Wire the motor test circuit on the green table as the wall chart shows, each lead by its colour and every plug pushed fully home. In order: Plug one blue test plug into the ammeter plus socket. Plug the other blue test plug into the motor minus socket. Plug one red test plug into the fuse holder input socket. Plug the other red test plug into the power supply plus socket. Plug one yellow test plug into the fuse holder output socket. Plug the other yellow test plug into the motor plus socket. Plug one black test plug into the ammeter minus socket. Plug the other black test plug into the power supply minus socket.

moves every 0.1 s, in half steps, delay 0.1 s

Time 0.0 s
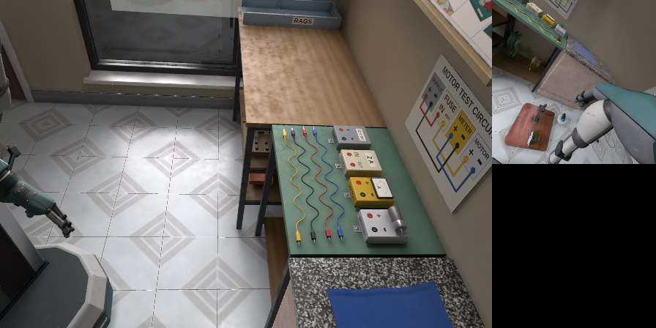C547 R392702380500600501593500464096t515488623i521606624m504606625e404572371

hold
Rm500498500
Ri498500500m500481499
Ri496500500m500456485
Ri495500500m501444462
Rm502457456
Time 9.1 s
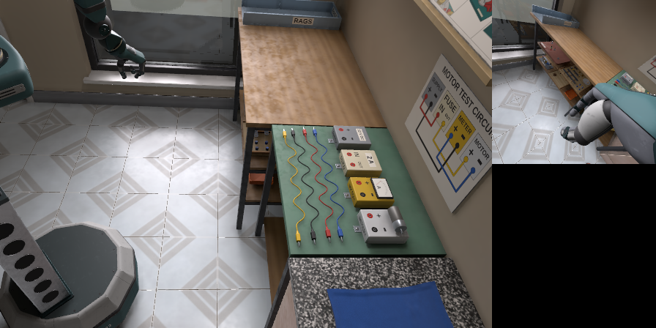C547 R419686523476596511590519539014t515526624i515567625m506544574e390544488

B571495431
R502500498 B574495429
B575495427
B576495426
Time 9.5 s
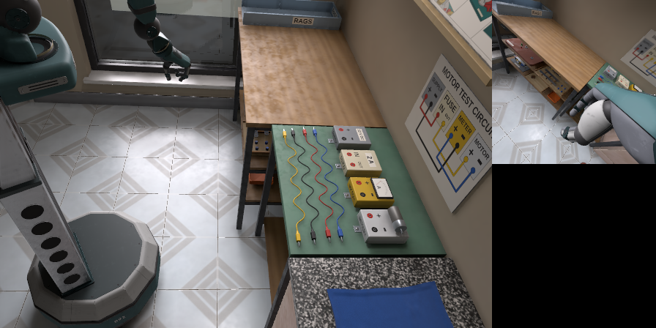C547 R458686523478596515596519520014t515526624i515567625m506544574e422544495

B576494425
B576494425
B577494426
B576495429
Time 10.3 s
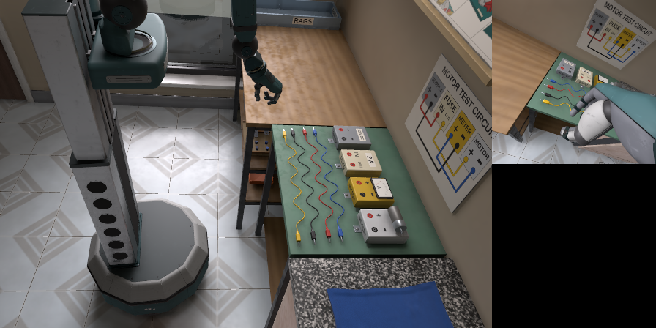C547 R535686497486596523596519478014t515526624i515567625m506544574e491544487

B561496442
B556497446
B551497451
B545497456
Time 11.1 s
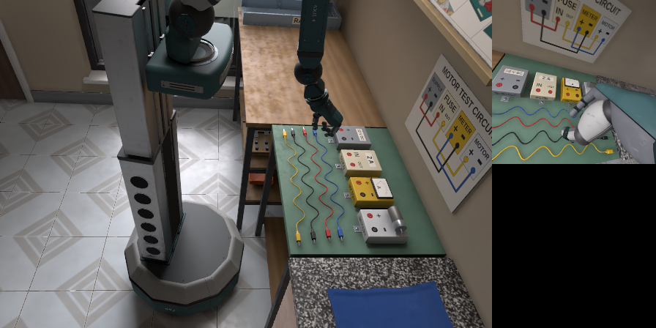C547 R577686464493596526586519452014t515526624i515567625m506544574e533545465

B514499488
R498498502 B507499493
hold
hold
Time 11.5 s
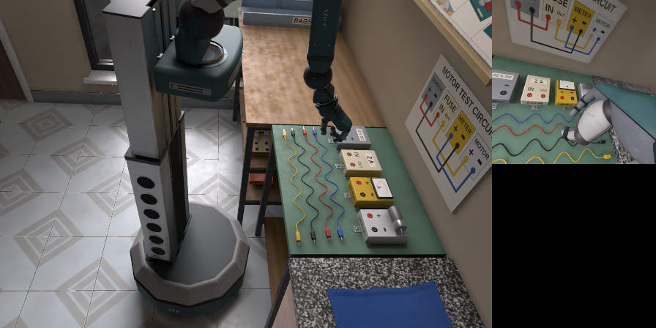C547 R582686460494596526584519450014t515526624i515567625m506544574e539544461

R498500500
hold
hold
hold
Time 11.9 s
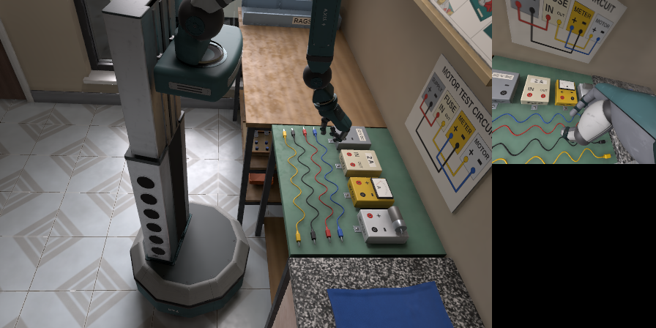C547 R581686460494596526584519450014t515526624i515567625m506544574e539544461

hold
hold
hold
R504516524501496496500 B500500500
R508534551501490492500
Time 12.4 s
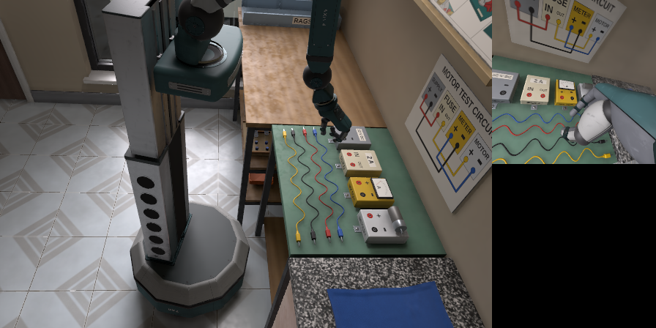C547 R581686460494596526584519450014t515526624i515567625m506544574e539545461

R510552579502484489500
R513562597504482487500
R515570607506480485500
R516574613507480483500
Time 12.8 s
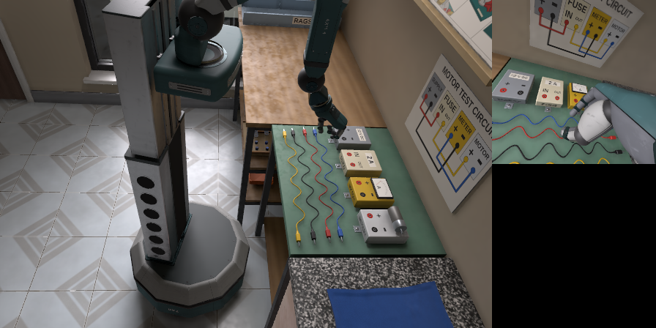C547 R584697477499596528591513460014t515526624i515567625m506544574e552558472

R516578613507480483500
R515580611508480485500
R514578601508482487500
R512572589508486489500
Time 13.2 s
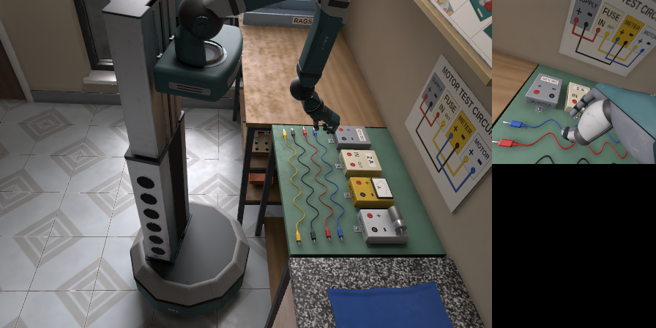C547 R587711496504595532596505472014t515526624i515567625m506544574e559573484

R509560567507490493500
R505546546505492495500
R502524524
hold
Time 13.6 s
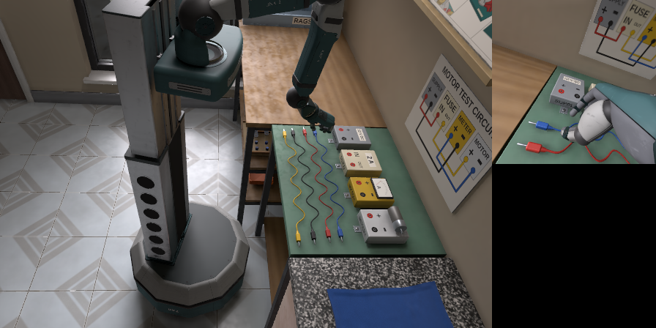C547 R589724510506593536598501481014t515526624i515567625m506544574e561588495

R500500502
hold
hold
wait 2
R501514520498494500500
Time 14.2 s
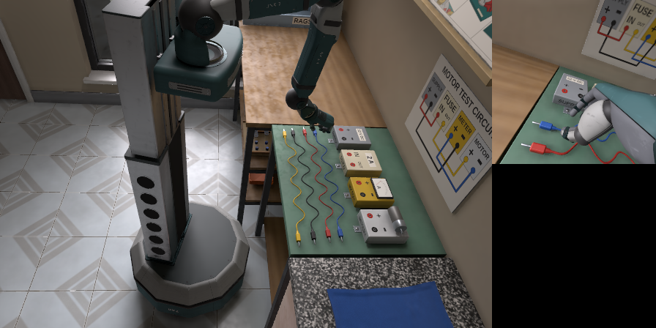C547 R589725512507593537598500481014t515526624i515567625m506544574e561589496

R502528538498488498500
R504540548496486499500
R503544544496486501500
R503540532498490500500
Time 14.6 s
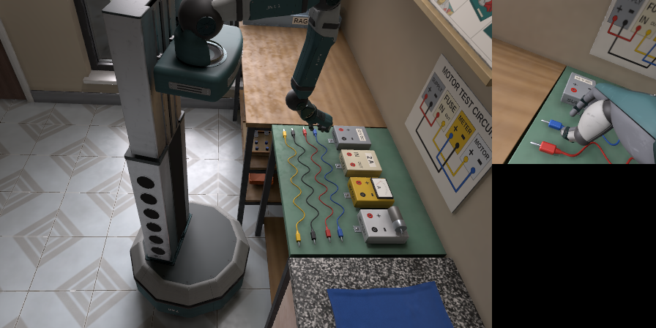C547 R590730518504593536599500488014t515526624i515567625m506544574e561594500

R501530516
R501516506
hold
R500500500
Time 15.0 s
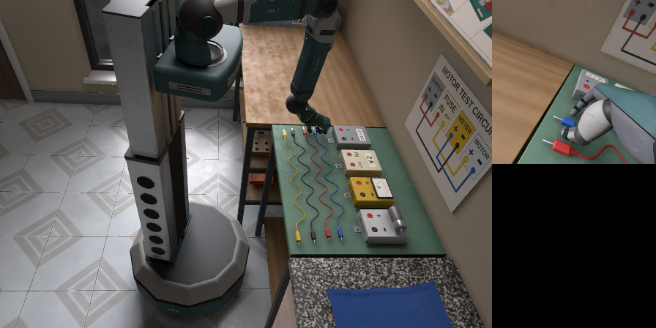C547 R590737522503594535600500492014t515526624i515567625m506544574e560601503

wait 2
Rt501505500i500496500
hold
Rt500505500
Rt500504500i500496500
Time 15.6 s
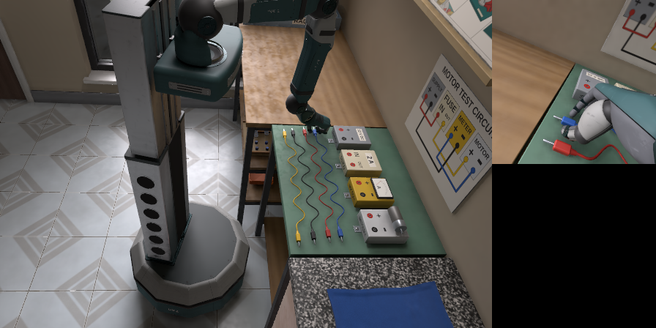C547 R590737522503594535600500492010t515529624i516564625m506544574e560601503

Rt500503500i500496500
Rt500504500i500496500
Ri500496500
Rt500504500i501496500
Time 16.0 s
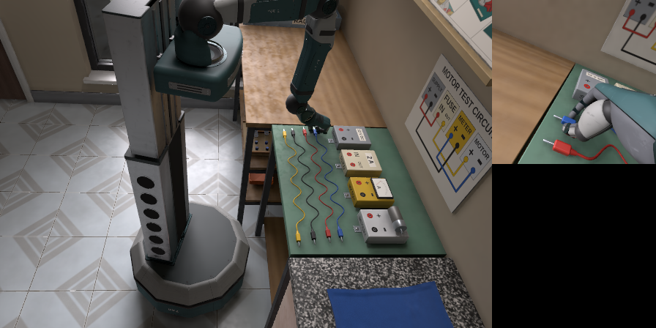C547 R590737522503594535600500492004t516533624i516560625m506544574e560601503

Rt500505498i501495498
Rt502516494i503484494m500500498
Rt503526488i505474487m500500497
Rt503528487i505473486m500500497
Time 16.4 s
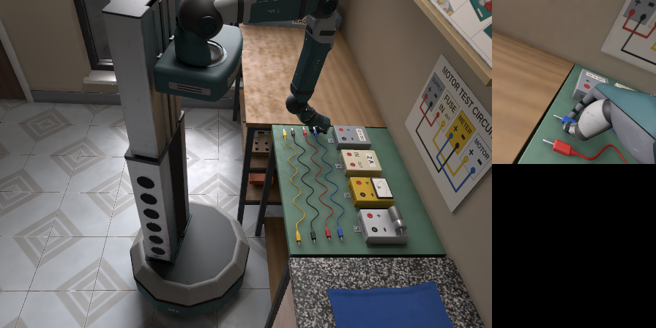C547 R590737522503594535600500492000t516535624i516558625m506544573e560601503

Rt503528487i505472486m500500497
Rt503527488m500500497
Rm500500497
Rm500500497
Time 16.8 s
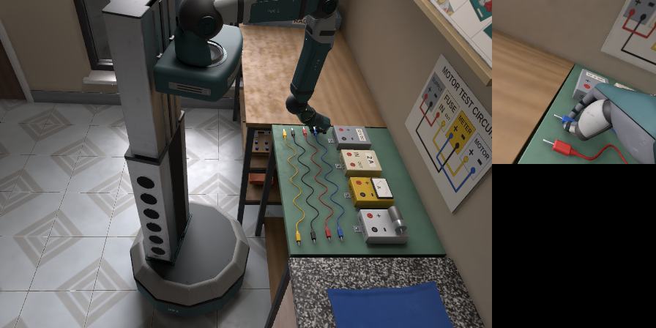C547 R590737522503594535600500492000t516536624i516558625m506544569e560601503

hold
R500486498497496496500m500500497
R499462494493490493500
R499438480486484486500
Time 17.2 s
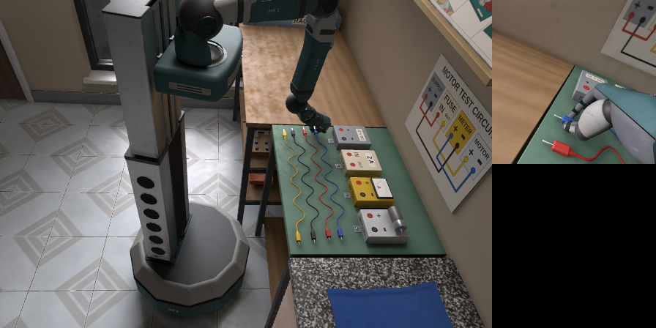C547 R590735522504594534600498494000t516536624i516558625m506544566e560600503

R500422462478478477500m500500497
R499422441469474472500
R498434425462474467500
R501448417458476466500
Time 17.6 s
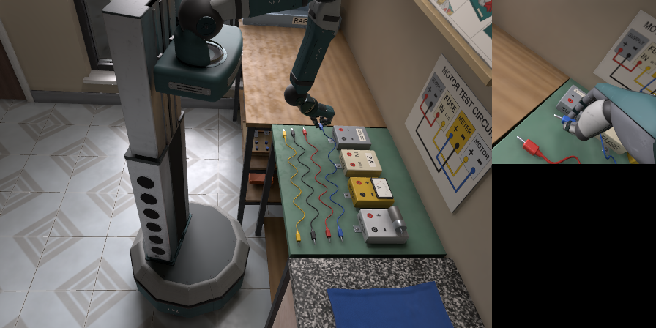C547 R590720512515597518598482512000t516536624i516558625m507544563e560587498

R504460412456478466500
R510466409453482469500
R516474408451484469500
R522480411451486471500
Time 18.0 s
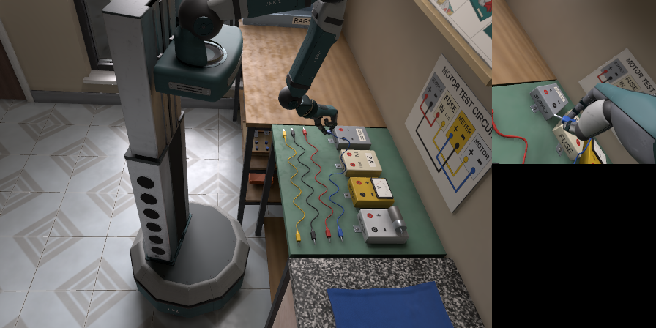C547 R592711493537593491588468534000t516536624i517558625m507544563e562583488

R531484412449488474500
R539488413448490476500
R545494414446492476500
R547502416444494478500
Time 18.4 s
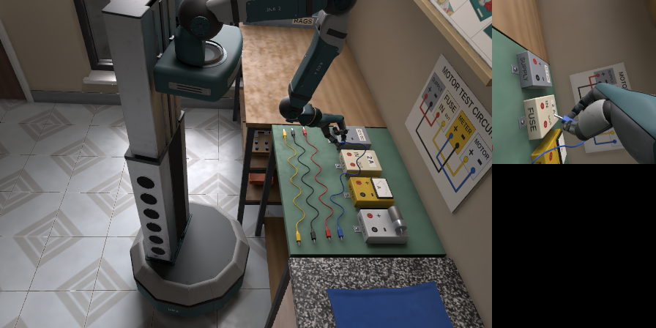C547 R600707475555576464579469553000t516536624i517558625m507544563e564586477

R550510419444494480500
R549524425445496484500
R545540436449496486500
R533550454460496488500
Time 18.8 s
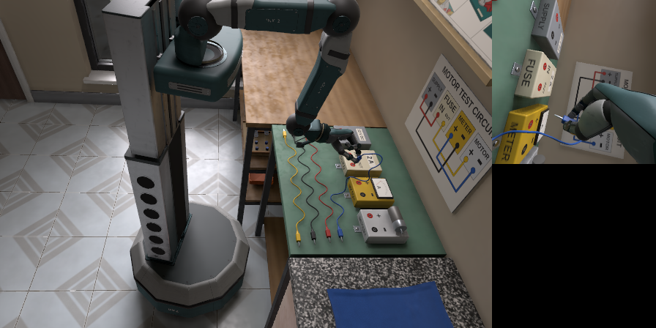C547 R611710458565549442573482566000t516536624i517558625m507544563e565596468

R522554474470496493500
R513542490483498497500
R504522497
R500506500498500500500
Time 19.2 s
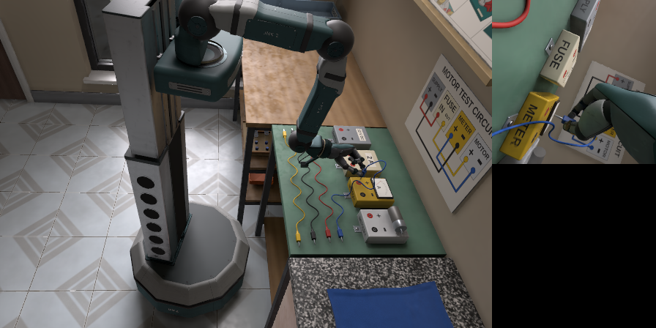C547 R615718453568534435571491570000t516536624i517558625m507544563e565610465

hold
R500500502500500500500
hold
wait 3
R500506500t504527487m500501500
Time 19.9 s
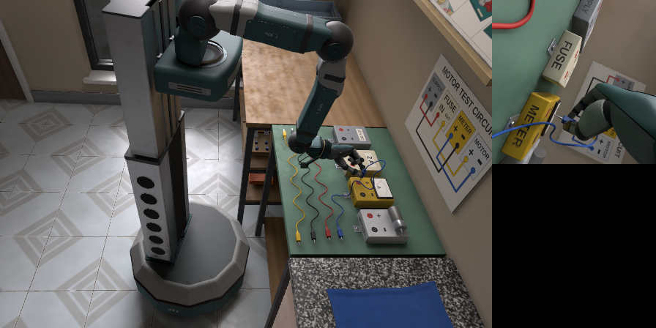C547 R615719453568534435571492570000t516536624i517558625m507544563e565611465

R500512500
R498514500
R500512500
R500508500
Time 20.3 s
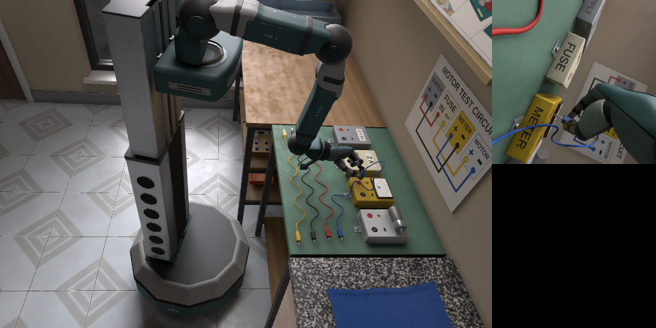C547 R615721453568534435571492570000t516537623i516558625m507545563e565614465

R500506500
R500506500
R500508500
hold
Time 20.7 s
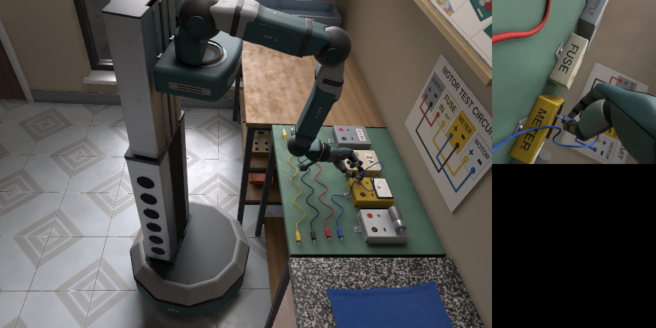C547 R615723453568534435571492570000t516537623i517558625m507545563e565615465

hold
hold
R500506500500500502500
R500512500
R498516500503500504500
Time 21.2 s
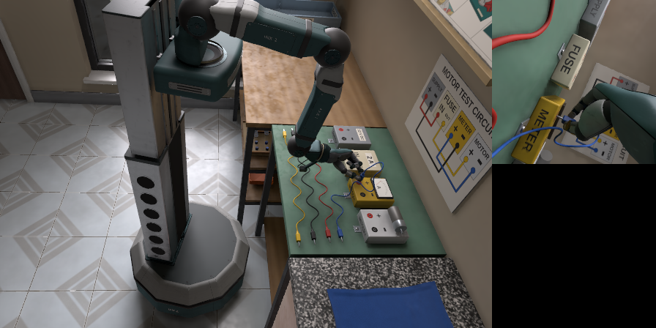C547 R615724453568534435571492570000t516537623i516558625m507545563e565616465

R498518500
R500518500503500504500
R500520500
R500522500t506526488
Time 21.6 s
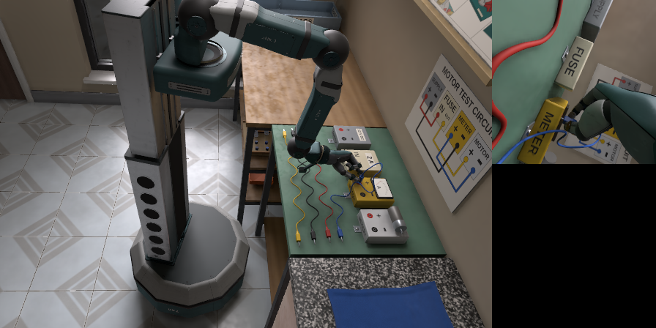C547 R615726453568536436571492570000t514537623i516558625m507545563e565617465

R500524500502500502500
R500520500
R500514500t506527488
R500506500
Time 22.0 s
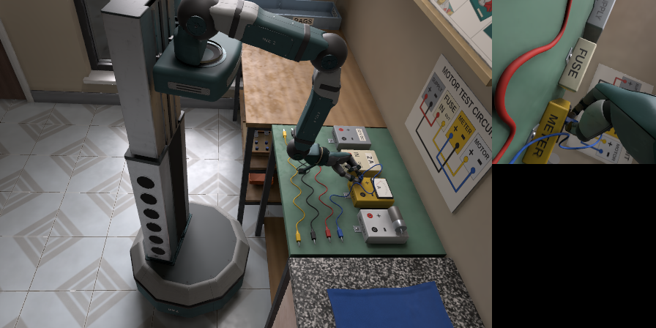C547 R615728453568536436571491570000t511537623i516558625m507545563e564619465

R500498500
R500498500
hold
R500500500
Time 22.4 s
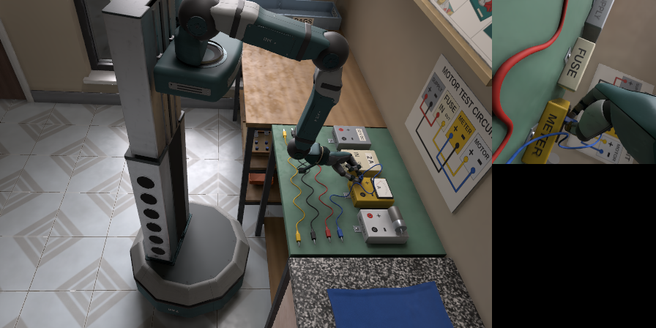C547 R615727453567537436571492570000t513537623i516558625m507545563e565618465

hold
Rt504521492i504479491
Rt501507498i501492498
Rt500499500i501501500
R498500500t500497500i500503500
R496498503t500495500i500505500
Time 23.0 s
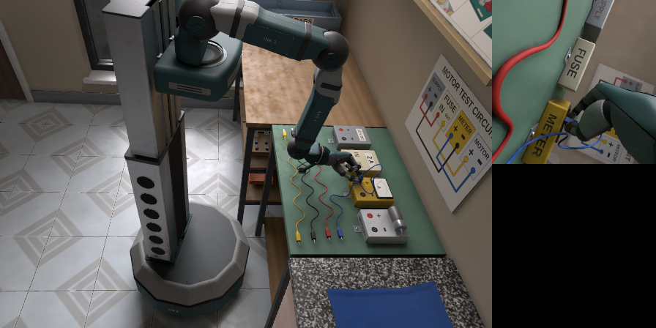C547 R615727453567537436571492570001t512536623i516559625m507545563e565618465

R486490512500498502500t502491501i500508500m500499505
R471480523500496502500t502493501i499507500m500499504
R448466530505496503500t502495501i499504500m500499508
R428456530509498509500m500500506
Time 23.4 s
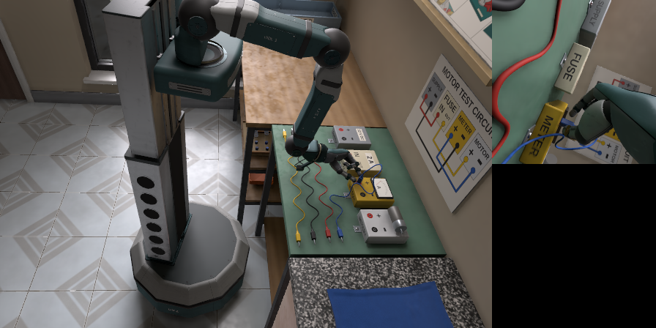C547 R612725456568538437570492571012t513528624i516567625m507544566e565616466

R416448509519506515500m500500502
R414448483526516522500t501500500i500499500m500500502
R438458443530528524500m500500502
R471472407528538524500
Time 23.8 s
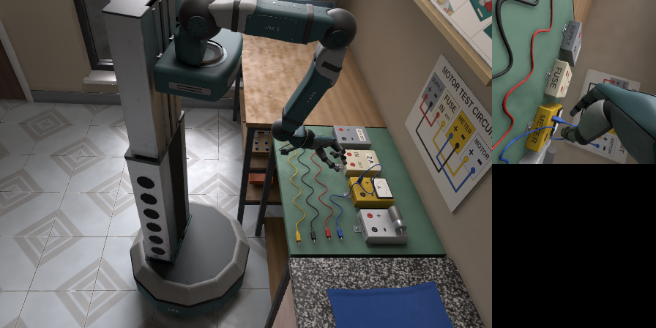C547 R594715457559555440575491566014t515526624i515568625m507543571e565598464

R497484381528544524500m500500502
R508492369528546522500
R513502364527546520500
R515512366527544518500m499500501
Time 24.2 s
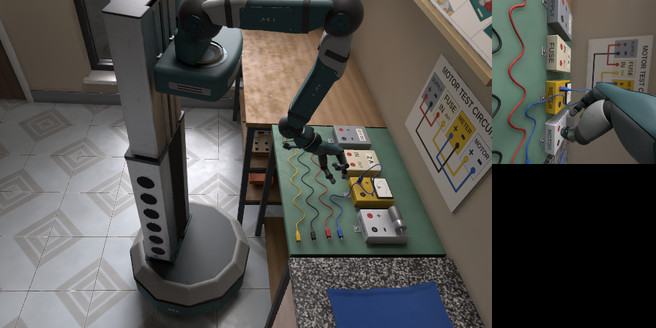C547 R592713437534572440590493542014t515526624i515567625m507543573e561587451

R515526378525540516500
R512536395520532513500
R506540422513524508500
R502536449509516505500
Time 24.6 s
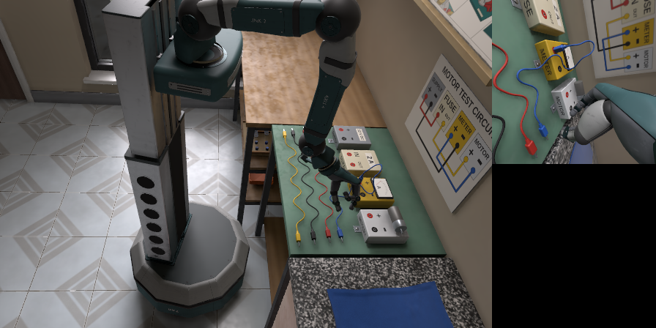C547 R594718413509585448599499514014t515526624i515567625m506543574e555584436

R502520475
hold
R500500498
hold
